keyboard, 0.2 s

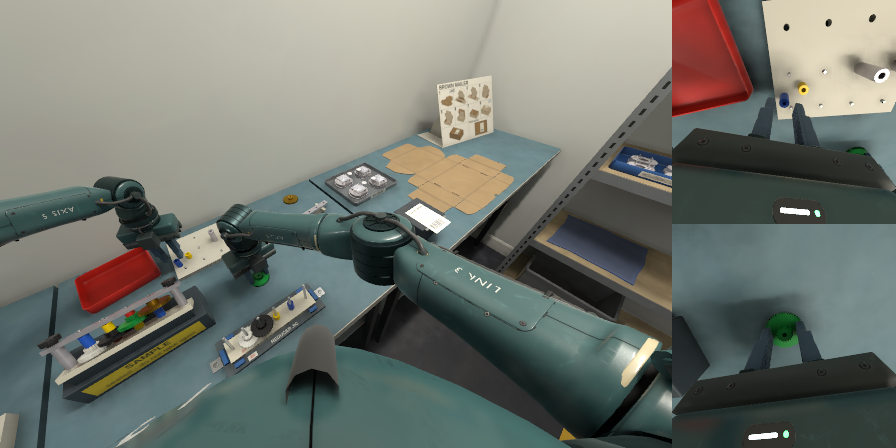R -212 524 339, -6 100 6, 72 0 70, 33. L -444 485 374, 0 100 0, 93 0 36, 26. Base. Camera 543, 0 70 72, 100 0 0

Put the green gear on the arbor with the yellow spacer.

R> w1 x33
